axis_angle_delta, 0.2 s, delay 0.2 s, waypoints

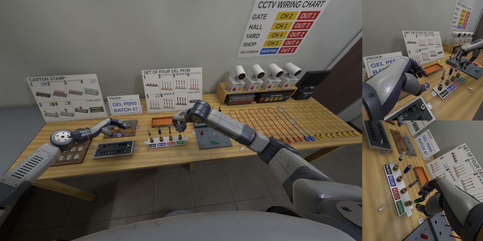R 539 -53 122, 4 -3 -100, 77 64 1, 24, tips 15 27 125, 24 66 126, 6 66 126, -10 42 63, -22 40 56. L 532 241 154, 3 -73 -68, -92 25 -30, 24, tips 15 -27 124, 21 -66 126, 4 -66 126, -12 -67 122, -27 -69 109. Base. Head -7 49. Camera 128 -9 655, 66 -8 -75, -12 -99 0

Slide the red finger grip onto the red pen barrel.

right position: 0.0 0.0 1.0; rotation: 0.06 1.00 0.03 0.2; gripper: 2.4; thumb: 0.0 0.0 0.0; index: 0.0 0.0 0.0; middle: 0.0 0.0 0.0; ring: 0.0 -0.1 0.3; little: 0.0 0.0 0.2
left position: 0.0 0.0 0.1; rotation: 0.94 0.32 0.06 0.6; gripper: 2.4; thumb: 0.0 0.0 0.0; index: 0.0 0.0 0.0; middle: 0.0 0.0 0.0; ring: 0.0 0.0 0.0; little: 0.0 0.0 0.0
base: 0.0 0.0 0.0
